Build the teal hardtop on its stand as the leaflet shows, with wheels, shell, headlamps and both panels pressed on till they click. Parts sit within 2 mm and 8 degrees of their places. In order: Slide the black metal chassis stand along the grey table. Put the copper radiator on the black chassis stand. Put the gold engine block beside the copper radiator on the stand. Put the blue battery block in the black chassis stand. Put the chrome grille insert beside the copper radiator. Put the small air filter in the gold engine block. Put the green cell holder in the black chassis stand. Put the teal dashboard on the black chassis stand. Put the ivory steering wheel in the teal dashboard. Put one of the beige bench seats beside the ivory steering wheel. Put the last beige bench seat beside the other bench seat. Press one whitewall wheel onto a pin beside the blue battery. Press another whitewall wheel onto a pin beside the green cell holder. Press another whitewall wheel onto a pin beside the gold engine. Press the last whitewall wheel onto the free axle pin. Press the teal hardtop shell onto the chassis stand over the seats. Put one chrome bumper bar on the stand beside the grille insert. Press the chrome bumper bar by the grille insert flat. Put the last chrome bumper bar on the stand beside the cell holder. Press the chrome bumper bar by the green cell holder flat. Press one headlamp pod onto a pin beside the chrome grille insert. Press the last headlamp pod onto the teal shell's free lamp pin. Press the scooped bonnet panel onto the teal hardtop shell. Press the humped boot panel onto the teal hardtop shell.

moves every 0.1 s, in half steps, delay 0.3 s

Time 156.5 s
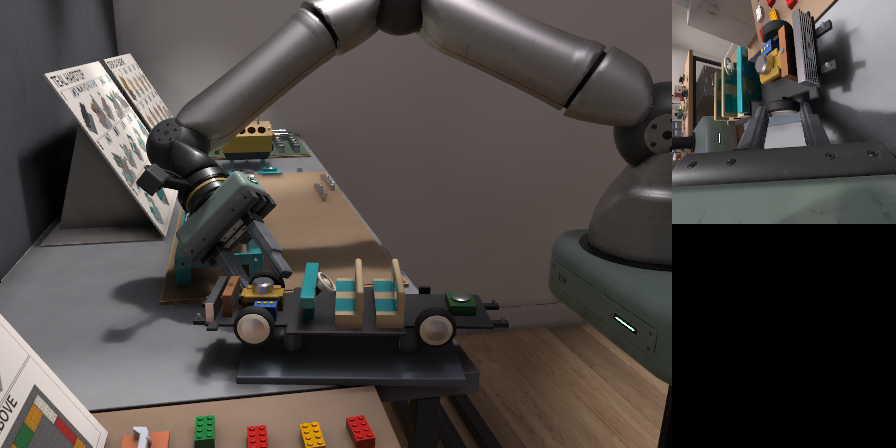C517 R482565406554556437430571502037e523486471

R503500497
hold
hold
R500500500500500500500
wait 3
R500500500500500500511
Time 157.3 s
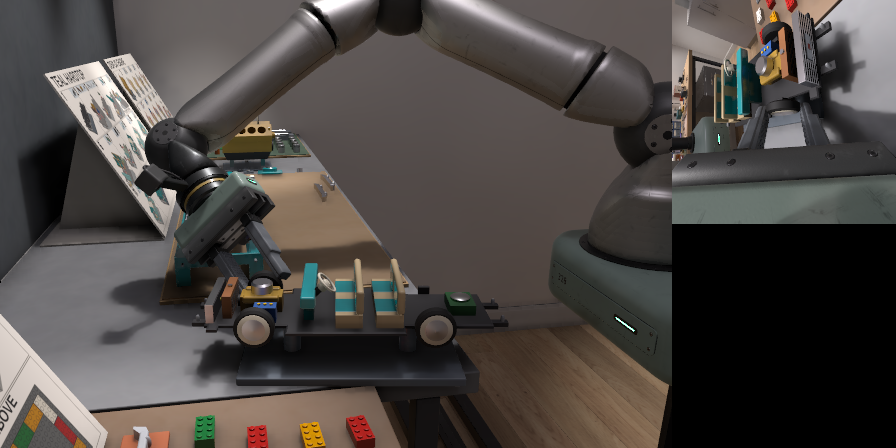C517 R482565406554556437429571502037e523486471

hold
R500500500
hold
R497496503
R487486515
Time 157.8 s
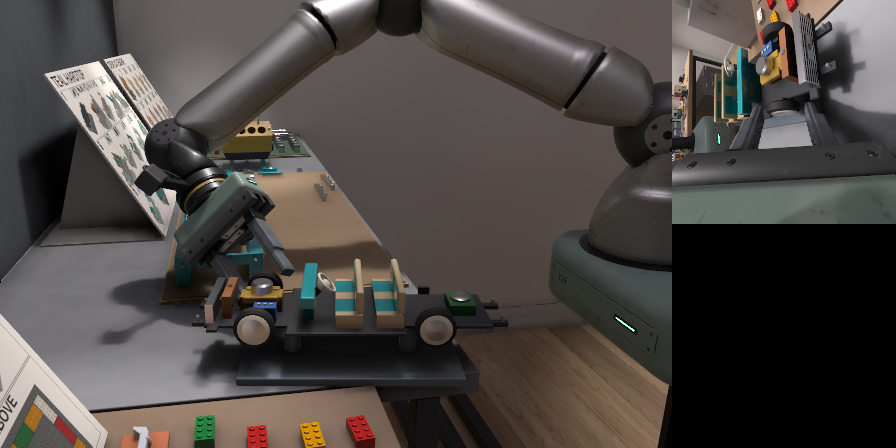C517 R482565406554556437429571502048e523486471

R477472528503500501500
R469456540506500504500
R464446557510496509500
R463444584518492516500
R466454607526488524500
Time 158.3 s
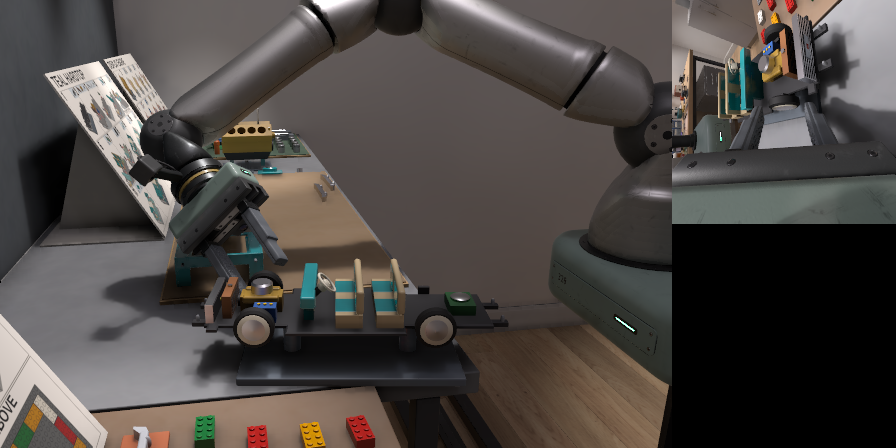C517 R479561410554557438429570503048e524485472

R470468620528488525500
R473484628530486524500
R477496632532486523500
R481502635532486523500
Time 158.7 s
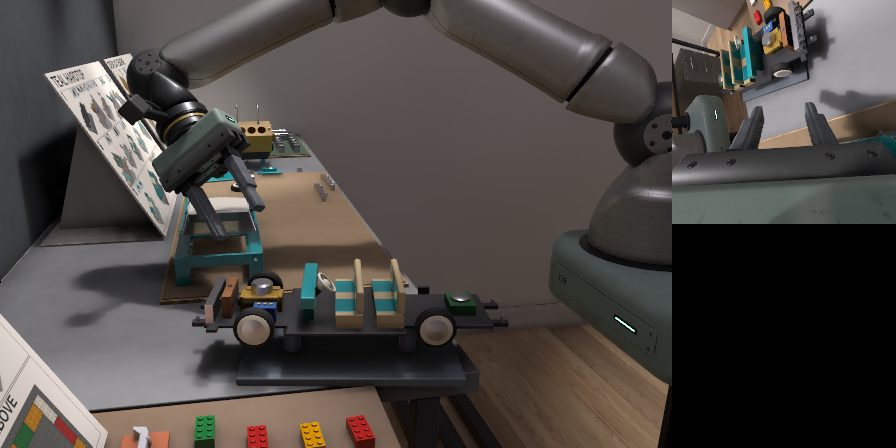C517 R471550430548573451419559508048e528477472

R481504635532484523500
R481504635533482520500
R481504635535484520500
R479504636535484520500
